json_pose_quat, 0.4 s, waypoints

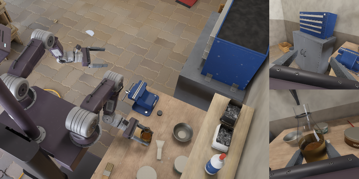R 281 -420 79, 8 -94 -34, -100 -9 1, 62. L 597 54 193, 62 -73 -27, -78 -61 -13, 110. Camera -250 -582 1452, 48 24 -84, 46 -89 1
{"right": {"position": [0.281, -0.420, 0.079], "rotation": [0.389, 0.606, -0.551, 0.422], "gripper": 0.062}, "left": {"position": [0.597, 0.054, 0.193], "rotation": [0.216, 0.699, -0.384, 0.563], "gripper": 0.110}}

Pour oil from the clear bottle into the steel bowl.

{"right": {"position": [0.281, -0.420, 0.097], "rotation": [0.389, 0.603, -0.552, 0.424], "gripper": 0.057}, "left": {"position": [0.597, 0.055, 0.193]}}
